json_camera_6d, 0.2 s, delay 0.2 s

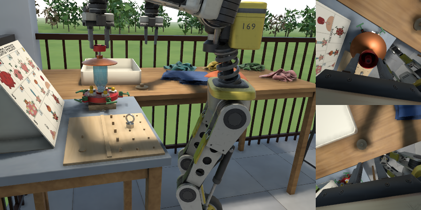R -35 -316 1275, -3 95 32, 99 0 12, 36. L -231 -236 1008, -3 95 32, 86 -14 49, 51. Base. Camera 1163, 3 -95 -32
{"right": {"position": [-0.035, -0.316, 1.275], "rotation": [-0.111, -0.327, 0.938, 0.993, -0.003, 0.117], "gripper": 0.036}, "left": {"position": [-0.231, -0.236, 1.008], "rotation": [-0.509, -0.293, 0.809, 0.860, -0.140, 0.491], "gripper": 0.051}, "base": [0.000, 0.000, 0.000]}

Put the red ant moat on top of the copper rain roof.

{"right": {"position": [-0.035, -0.316, 1.275], "rotation": [-0.111, -0.328, 0.938, 0.993, -0.005, 0.116], "gripper": 0.036}, "left": {"position": [-0.232, -0.221, 1.014], "rotation": [-0.510, -0.293, 0.809, 0.860, -0.139, 0.492], "gripper": 0.041}, "base": [0.000, 0.000, 0.000]}
